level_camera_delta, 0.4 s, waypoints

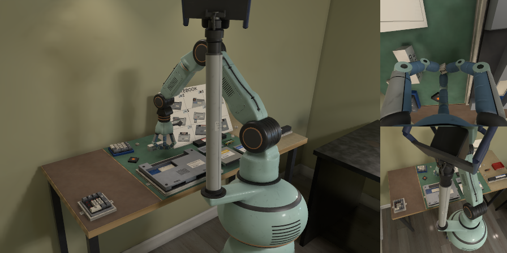R -107 728 1430, 0 100 1, 4 1 -100, 16, tips 0 -18 133, 12 7 133, -14 8 133. Base. Camera 1617, 1 39 92, 100 -3 0

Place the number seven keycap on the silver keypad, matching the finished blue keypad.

R465462431502504509485t500503498i496498497m504498497 B500500500
